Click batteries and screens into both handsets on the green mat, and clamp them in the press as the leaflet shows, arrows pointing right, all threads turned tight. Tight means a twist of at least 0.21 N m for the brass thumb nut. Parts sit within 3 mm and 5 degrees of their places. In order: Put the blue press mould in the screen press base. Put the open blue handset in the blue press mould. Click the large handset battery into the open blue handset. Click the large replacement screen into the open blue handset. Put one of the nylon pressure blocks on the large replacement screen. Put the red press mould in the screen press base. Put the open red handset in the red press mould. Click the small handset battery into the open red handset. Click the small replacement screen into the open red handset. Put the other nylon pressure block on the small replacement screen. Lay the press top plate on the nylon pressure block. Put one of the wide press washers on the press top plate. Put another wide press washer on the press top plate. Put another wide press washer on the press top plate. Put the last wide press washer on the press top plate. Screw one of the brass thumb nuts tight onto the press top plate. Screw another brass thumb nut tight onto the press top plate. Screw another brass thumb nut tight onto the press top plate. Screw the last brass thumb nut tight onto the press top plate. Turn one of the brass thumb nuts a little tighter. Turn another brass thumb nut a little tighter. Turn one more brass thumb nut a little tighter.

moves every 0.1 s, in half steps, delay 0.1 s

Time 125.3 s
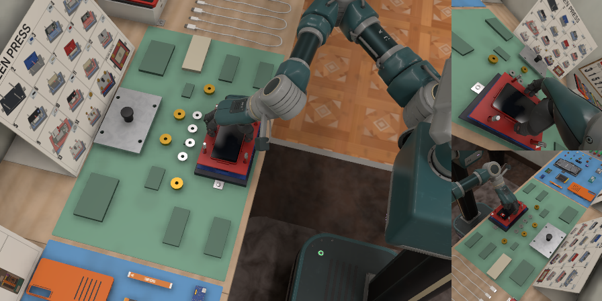C561 R507748404501600510404499527073t515503624i524591626m507591625r490541559l478541553e569701467

R506494497499500501500r500500504l501498503
R511482497497500500500r500500502l501499503
R524478495494500500500r500500502
R539484489492500500500r500500502l500500502
R549492488490498502500l500500501
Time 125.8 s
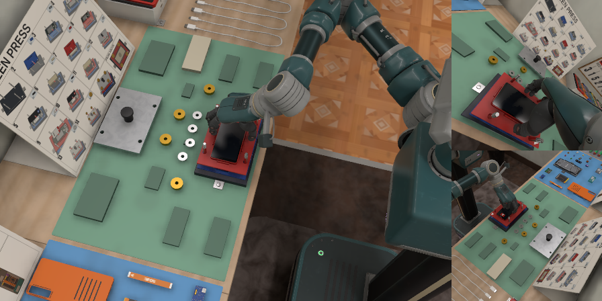C561 R510745404501600507404499527074t515502624i524591625m507591625r490540565l479539559e572700469

R545494489492498503500
R531496493493500502500
R514500494
R504500496
hold
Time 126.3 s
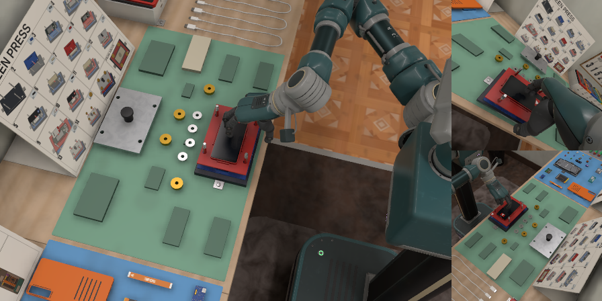C561 R518745402499600501404499526074t515502624i524591625m507591625r490540566l479539559e576701471

hold
R501508499
R500516500
R501520499
R501516499
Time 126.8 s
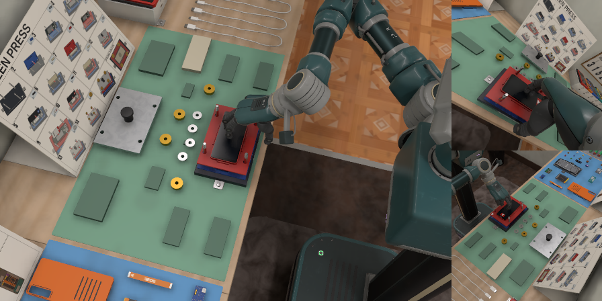C561 R518747402499600501404499526074t515502624i524591625m506591625r490540566l479539559e577702471

R503514497
R503518497
R503522497
R503526497m500501501
R503532497
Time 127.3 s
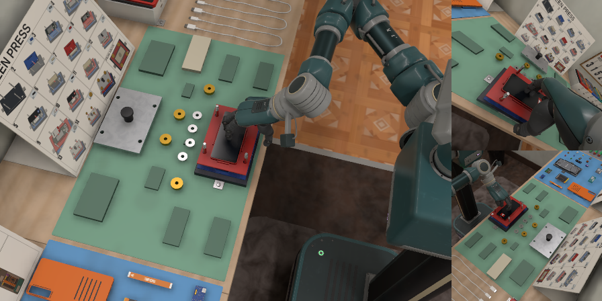C561 R518748402496600501404496526074t515502624i524591625m506591624r490540566l479539559e577703471

R501534499
R501534499i500501500m500502502
hold
hold
R504516498
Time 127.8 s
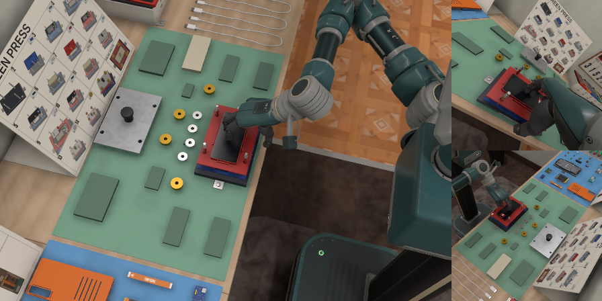C561 R518749402493600502404493526073t515502624i524591625m506590624r490540566l479539559e577704471

R504500498m500503503
R506478497m500502503
R506458497
R507450495m500499500e504466498
R507458495m500498499e506472500
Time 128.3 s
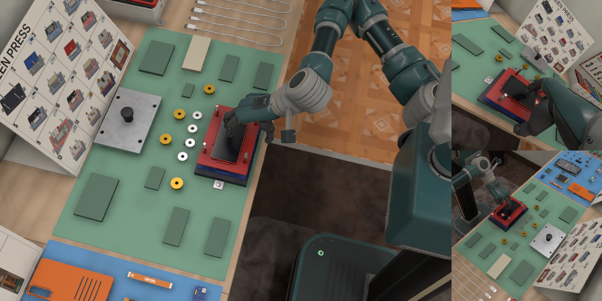C561 R519742402499600501404499526075t515502624i524592625m506593627r490540566l479539559e577699471

R504476496m500498498
hold
hold
hold
R499480507t500503500i500496500m500497500
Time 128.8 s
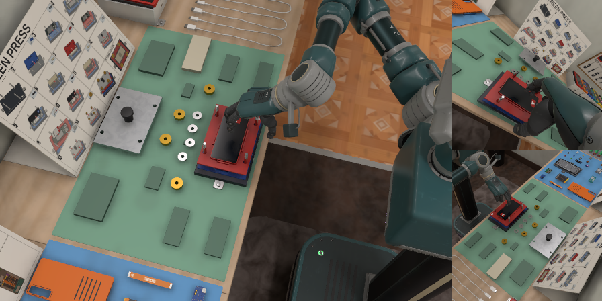C561 R519739401499600501404499526074t515502624i524592625m506591625r490540566l479539559e577697471

R493462520t500506500
R480464546500498500500t501523499i499489500m500489499r500500498l500501498
R470484570t500504500i500498500m500498500r500499500l500500501
R462502587t500497500r500500501l500500501
R459514590r500500501
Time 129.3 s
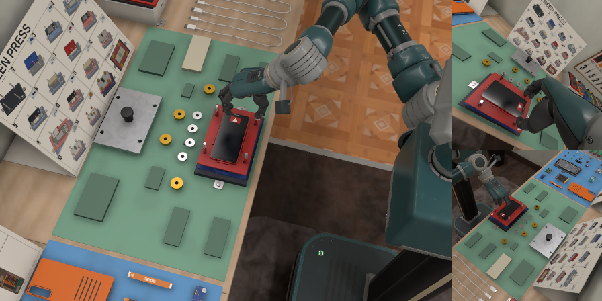C561 R512734418500600500403500525061t515510624i524586625m506586625r490540566l479539560e587698475

R458520591
R458520591i500501500
R459518593500498503500
R459520593
R459520593
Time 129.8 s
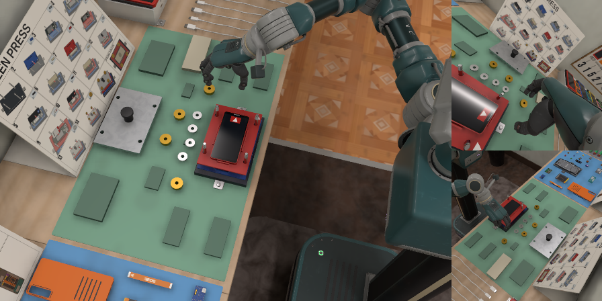C561 R502739440500600500403500524066t515507624i524587625m506587625r490540566l479539560e596703478

R458520591501500501500e511504502
R458518591
R461516591503500503500
R461518588
R463520583
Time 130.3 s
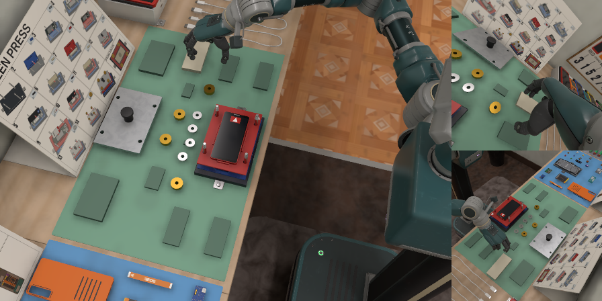C561 R491745465500600501403500524066t515507624i524587625m506587625r490540566l479539560e596705478

R468524571
R476528556
R483530536
R491528519
R497518506501498501500
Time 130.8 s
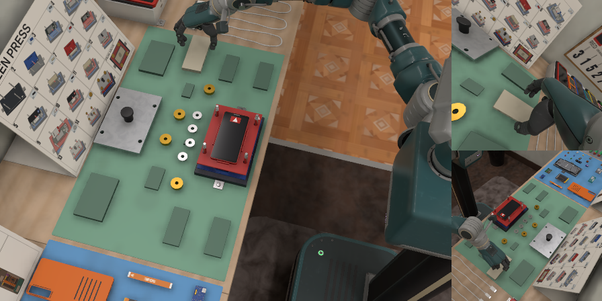C561 R485753479500600501403500524066t515507624i524587625m506587625r490540566l479539560e592707477

hold
hold
hold
hold
R500518497
R501536496
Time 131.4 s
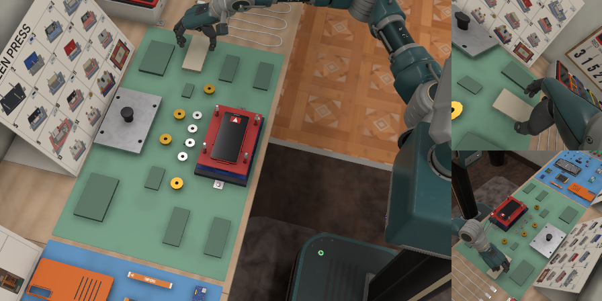C561 R485753479500600502403499523066t515507624i524587625m506587625r490540566l479539560e593708477

R501540496
R503526497499502501500
R503514497
R503504497500500500500
hold
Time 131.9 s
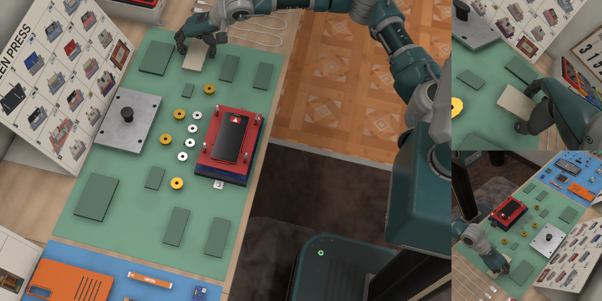C561 R485761478499600501403499524066t515507624i524587625m506587625r490540566l479539560e593710477

hold
Rt500503500i500497500m500497500
Rt500505500i500494500m500495500
hold
Rt500505500i500495500m500495500
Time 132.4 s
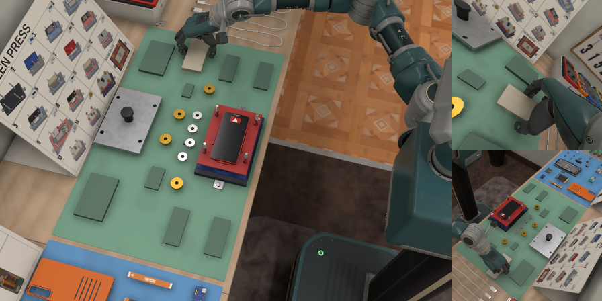C561 R485761478500600501403500523060t515508624i524583625m506583625r490540566l479539560e593710477

Rt500505500i500495500m500495500
Rt500505500i500501500m500495500
Rt500505500i500502500m500495500
Rt500505500m500499500
Rt500505500m500501500
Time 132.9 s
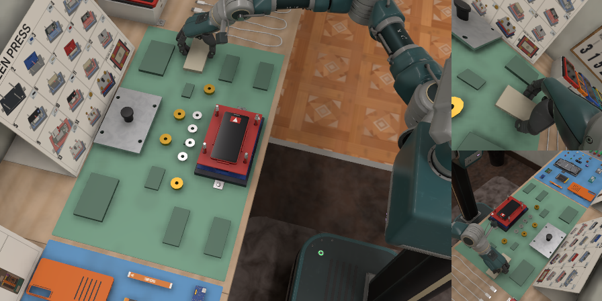C561 R485761478500600501403500523055t515511624i524582625m506579625r490540566l479539560e593710477

Rt500502500i500499500m500499500
Rt500507500i500496500m500496499r500500499l500500499
Rt501512499i500494500m500493499r500500497l501500497
Rt501514499i500494500
Rt501515499i500495500m500493499r500500497l501501497
Rt501515498i499495499m500492498r500500497l501501497
hold
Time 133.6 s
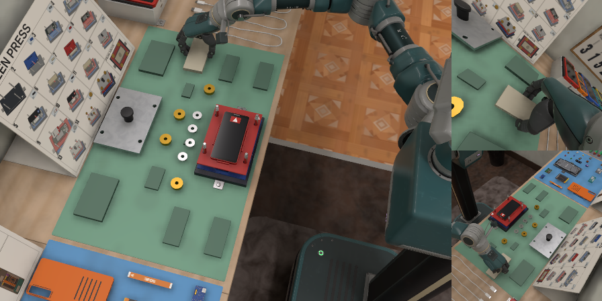C561 R485761478500600501403500523050t515512625i524578625m506577625r490540563l479539556e593710477

Rt501515498m500491498r500500497l500500498
R500496497r500500497l500500498
R500486497
R500468497r500501497l500501498
R501444499
